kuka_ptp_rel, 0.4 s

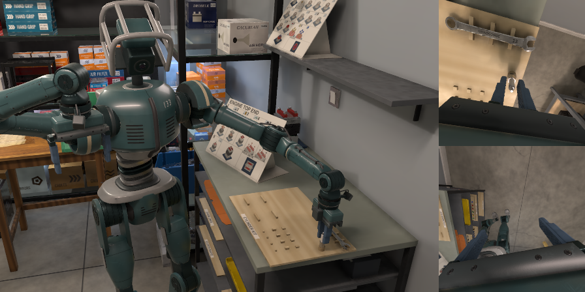R joints 136 63 -101 108 -60 111 -131, 360 -298 418, 0 0 -100, 0 -100 0, 110. L joints 65 37 -63 49 68 -86 80, 587 372 58, 0 -1 -100, 95 -32 0, 23. Torso joints 482. Base. Camera 1265 -532 842, -75 53 -40, 57 82 1

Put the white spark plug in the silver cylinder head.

L: PTP_REL {A1 0.07, A2 0.05, A3 0.03, A4 0.08, A5 0.01, A6 -0.10, A7 0.05}
L: GRIP(7.2)
